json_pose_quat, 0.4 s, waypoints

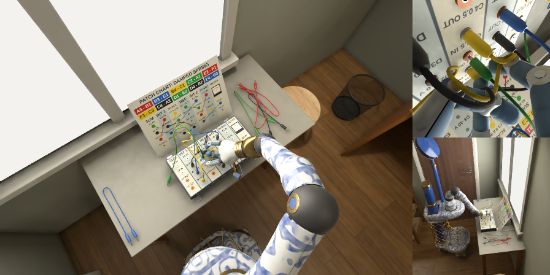R 491 -191 83, 47 61 -64, 39 51 77, 26, tips 0 28 102, 14 10 146, -16 9 147. Base. Camera 264 -21 995, 30 -22 -93, -58 -81 1
{"arm": {"position": [0.491, -0.191, 0.083], "rotation": [0.139, 0.293, 0.857, 0.402], "gripper": 0.026, "thumb": [0.000, 0.028, 0.102], "index": [0.014, 0.010, 0.146], "middle": [-0.016, 0.009, 0.147]}, "base": [0.000, 0.000, 0.000]}

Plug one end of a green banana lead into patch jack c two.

{"arm": {"position": [0.494, -0.187, 0.093], "rotation": [0.139, 0.292, 0.857, 0.402], "gripper": 0.027, "index": [0.016, 0.009, 0.146], "middle": [-0.015, 0.009, 0.146]}}
